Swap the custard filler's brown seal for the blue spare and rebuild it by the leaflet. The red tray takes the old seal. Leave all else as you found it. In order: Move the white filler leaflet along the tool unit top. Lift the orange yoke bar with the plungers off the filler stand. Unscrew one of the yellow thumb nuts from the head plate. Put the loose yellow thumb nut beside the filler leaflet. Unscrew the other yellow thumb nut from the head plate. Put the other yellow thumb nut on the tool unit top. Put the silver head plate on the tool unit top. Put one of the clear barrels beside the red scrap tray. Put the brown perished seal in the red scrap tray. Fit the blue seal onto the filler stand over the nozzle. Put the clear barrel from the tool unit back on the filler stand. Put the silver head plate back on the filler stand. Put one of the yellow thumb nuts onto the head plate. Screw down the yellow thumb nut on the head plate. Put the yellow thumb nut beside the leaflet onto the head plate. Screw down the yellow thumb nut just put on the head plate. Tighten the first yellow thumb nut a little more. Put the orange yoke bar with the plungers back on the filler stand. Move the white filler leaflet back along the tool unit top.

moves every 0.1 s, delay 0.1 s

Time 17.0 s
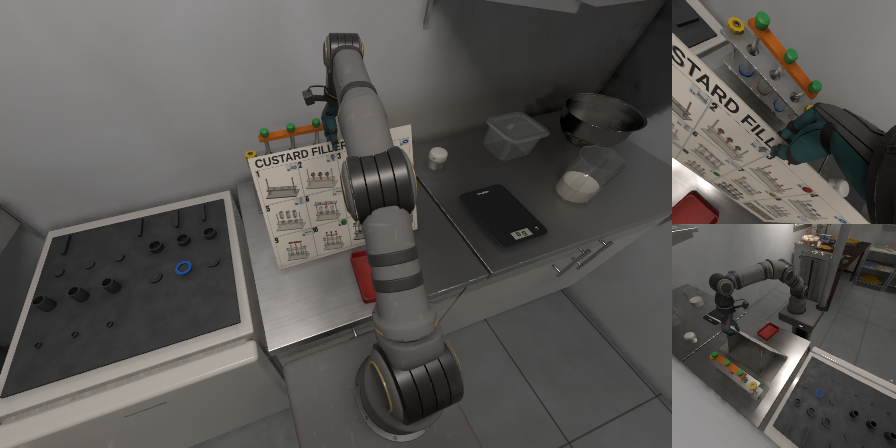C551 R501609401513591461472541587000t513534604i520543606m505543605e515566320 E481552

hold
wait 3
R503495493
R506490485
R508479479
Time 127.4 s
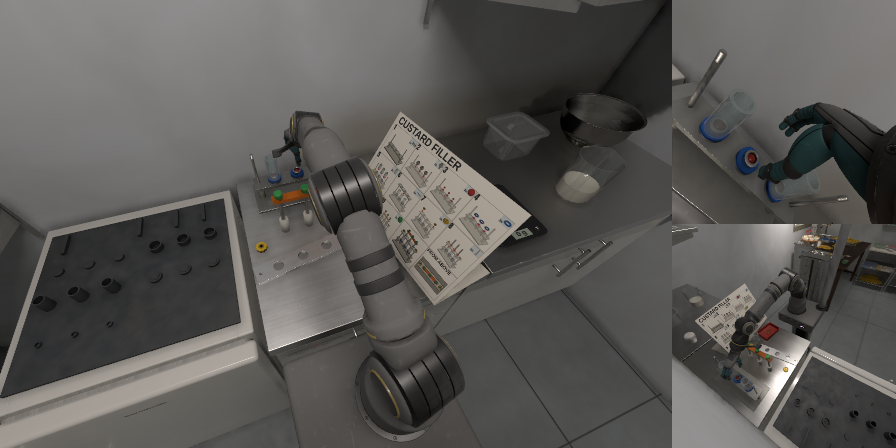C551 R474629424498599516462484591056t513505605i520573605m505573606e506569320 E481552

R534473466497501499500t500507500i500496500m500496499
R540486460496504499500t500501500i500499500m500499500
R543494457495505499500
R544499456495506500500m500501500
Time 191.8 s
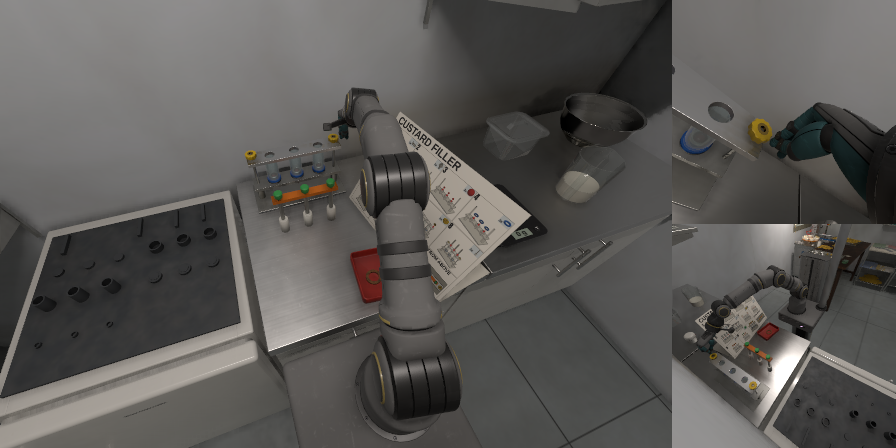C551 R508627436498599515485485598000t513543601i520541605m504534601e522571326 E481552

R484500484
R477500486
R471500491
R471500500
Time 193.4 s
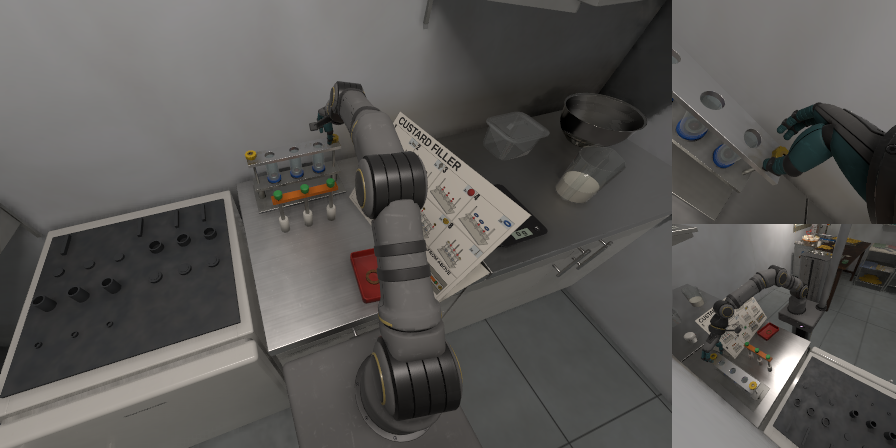C551 R496624433498599513465488593040t513513605i520566605m505566605e521572327 E481552

R509499505500483498500
R508500505500483498500
R508500505500484498500
R506500504499487499500
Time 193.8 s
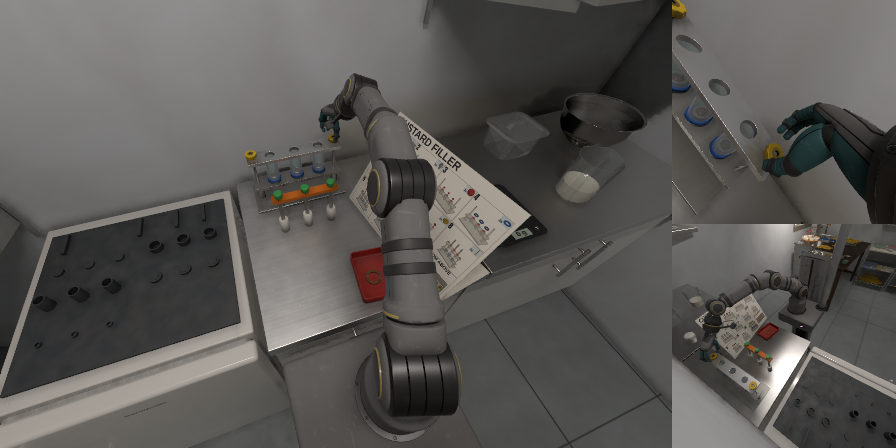C551 R500624435499599512444490582041t513513605i520566605m505566605e527580332 E481552

R505500503500490499500
R503500502500494499500
hold
hold
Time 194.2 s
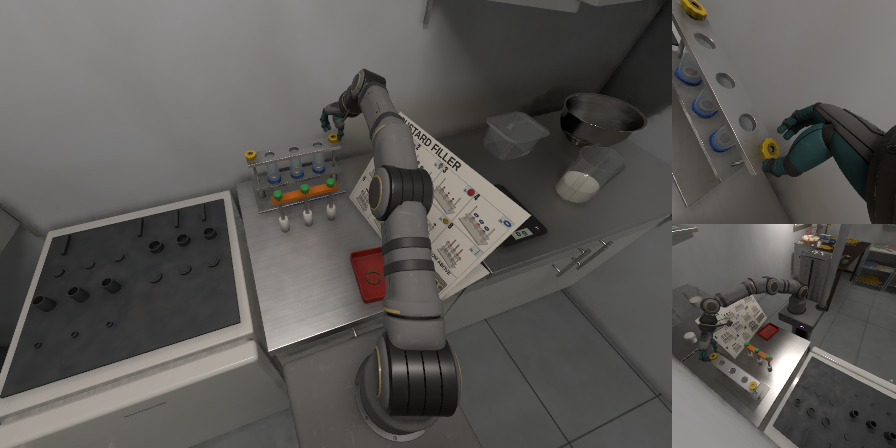C551 R501624436499599511436491576041t513513605i520566605m505566605e528585335 E481552

hold
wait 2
R500505500
R500510499t500504500i500497500m500498500
R501509499t500507500i500495500m500495500
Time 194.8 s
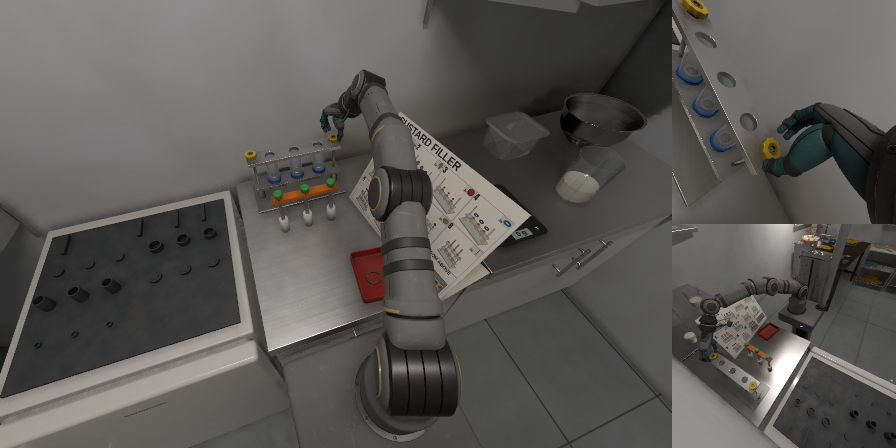C551 R501625436499599511436491576040t513514605i520566605m505566605e528585335 E481552

R501504500500500501500
R501501500t500506500i500495500m500495500
Rt500501499i500495500m500495500
Ri500495500m500495500
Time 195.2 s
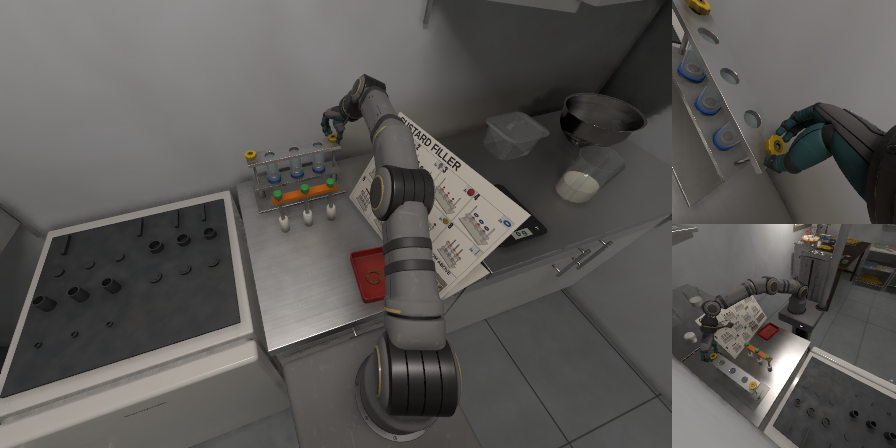C551 R501627436498599511436490576029t513518605i520560605m505560605e528585335 E481552

Ri500495500m500495500
R500500500t500504500i500498500m500499500
Rt501513498i500496499m500496499
Rt502521495i499492498m500493497
Rt502523493i499490497m500491496
Rt502523493i499489497m500489496
R500500501500502500500
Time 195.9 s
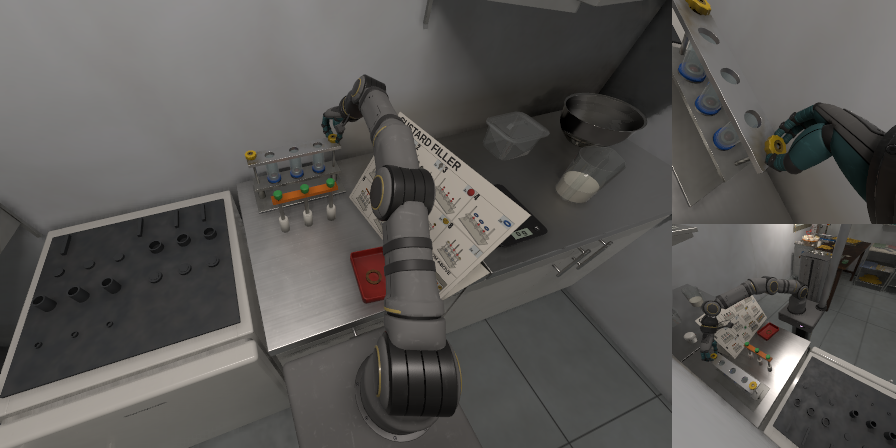C551 R501627436498599511436490576024t513520604i520557605m506557605e528585335 E481552

R500500501499512501500
R500500500499523502500m499489496
R500500500500531503500
R500500500500534504500
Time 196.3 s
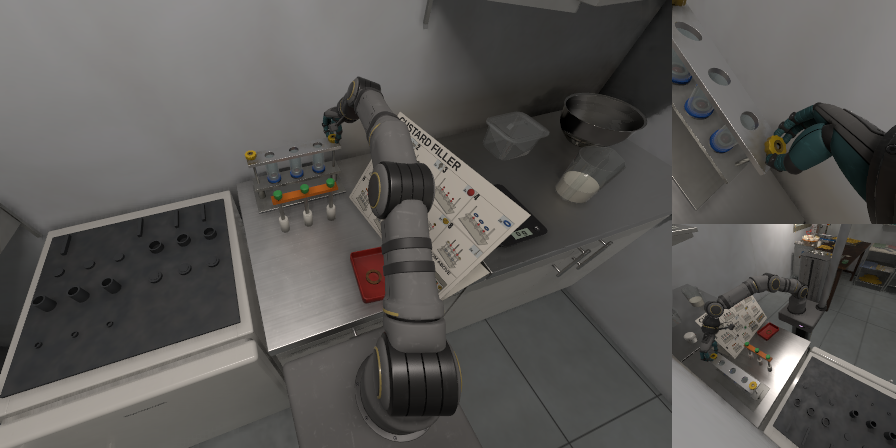C551 R501627436498599510456490589024t512520604i521556605m505557605e525578332 E481552

R500500500500534504500
R500500501499534504500
R500500501499534504500
R500500501500535503500
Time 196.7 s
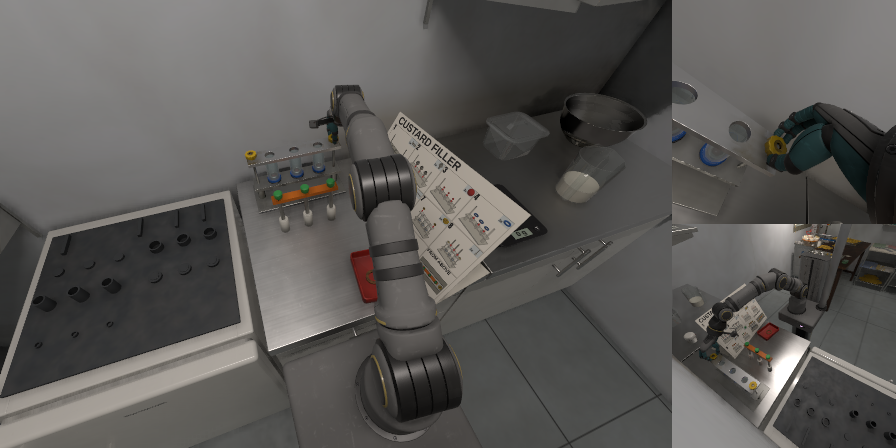C551 R501627436498599510492490599024t511520604i521556605m505557605e518574328 E481552

R500500501500535503500t505522493i497489497
R500499500500533503500
R500499500500522502500
Rt504517495i499492497m500492497
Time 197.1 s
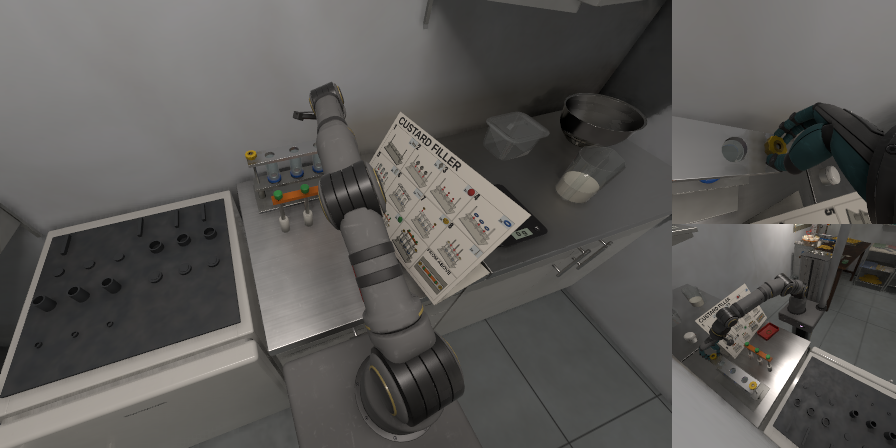C551 R501627436498599511536491593024t512520604i520557606m505557605e507579328 E481552

R500500500500503500500t501506499i500497499m500497499
Rt500499500i500501500m500501500
Rt500499500i500501500m500501500
Rt500498500i500502500m500502500
R500500500t500498500i500502500m500502500
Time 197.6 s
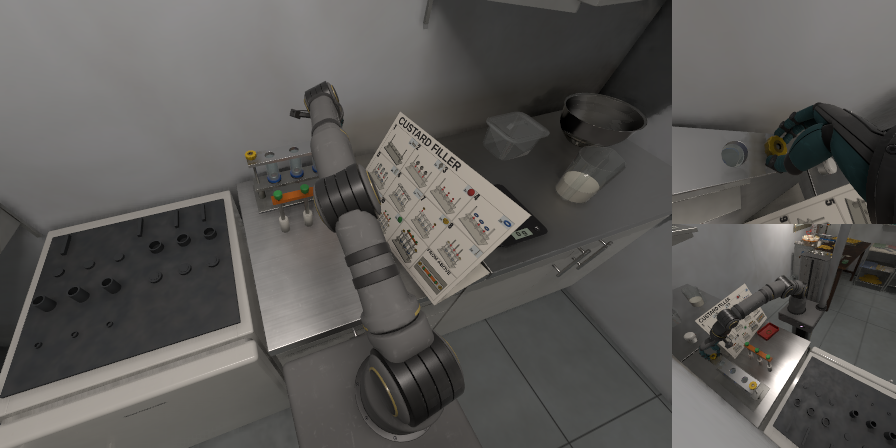C551 R501627436498599511539491592029t511518604i521559605m505560605e506580328 E481552

Rt501495500i500507500m500505500
Rt501494500i499508500m500508500
Ri499506500m501505500
Rt501498500
R501499500500498500500
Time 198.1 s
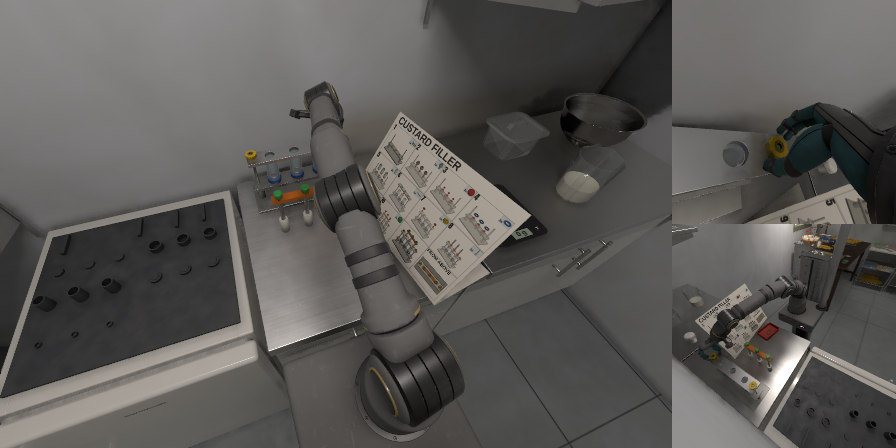C551 R501627436498599511539491592041t512513605i520566606m505566605e506580328 E481552

R501500500500485498500
R501500500500471497500
R501500500501461496500
R501499500501458496500
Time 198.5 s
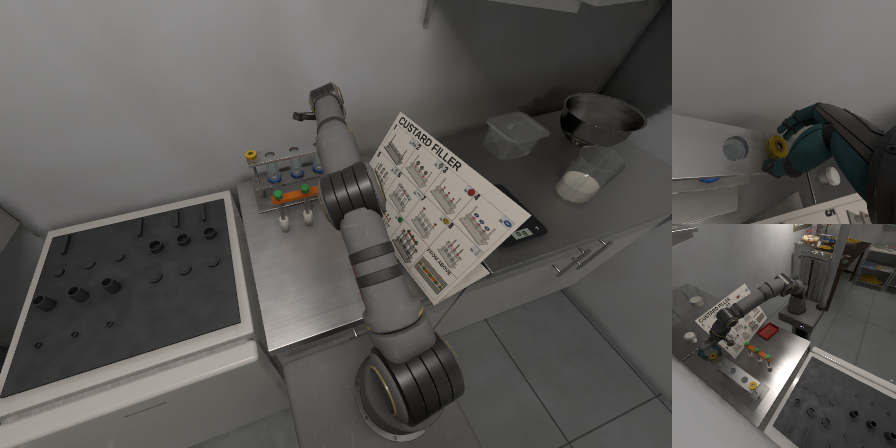C551 R501627436498599510517490598041t513512604i520566606m506566605e512576327 E481552

R500499500501457496500
R500498501501457496500
R500498501501457496500
R501498501501459497500
